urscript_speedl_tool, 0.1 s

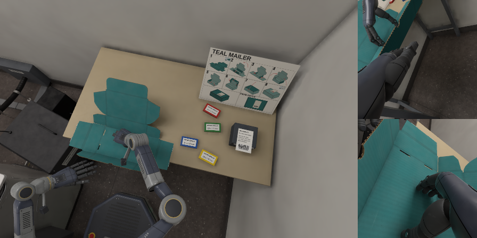R -276 1017 203, -1 100 0, -91 -1 42, 83, tips 15 -2 124, 21 95 126, 3 97 124, -13 97 121, -28 97 106. L -492 1025 22, 8 100 3, -87 9 -49, 28, tips 56 -104 74, 26 -140 101, 4 -154 102, -19 -147 95, -40 -123 85. Base. Camera 1883, 0 95 32, 100 0 0

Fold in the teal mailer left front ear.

speedl(in_tool([0.000, 0.000, 0.000, 0.00, 0.00, 0.00]), a=5) # right
rq_move(37) # right
set_thumb([0.000, 0.000, 0.000]) # right
set_index([0.000, 0.000, 0.000]) # right
set_middle([0.000, 0.000, 0.000]) # right
set_ring([0.000, 0.000, 0.000]) # right
set_little([0.000, 0.000, 0.000]) # right
speedl(in_tool([-0.159, 0.177, -0.056, -0.36, 0.15, 0.14]), a=5) # left
rq_move(180) # left
set_thumb([0.000, 0.000, 0.000]) # left
set_index([0.000, 0.000, 0.000]) # left
set_middle([0.000, 0.000, 0.000]) # left
set_ring([0.000, 0.000, 0.000]) # left
set_little([0.000, 0.000, 0.000]) # left
set_base([0.000, 0.000, 0.00])
